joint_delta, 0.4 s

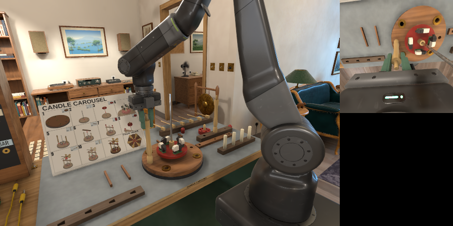R joints -33 28 92 0 60 32, 471 187 1069, 0 0 -100, 1 -100 0, 23. Torso joints 532. Base. Camera -129 443 1319, 82 -49 -31, -53 -85 -4

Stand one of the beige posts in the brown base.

R499501501500499501517 B500500500
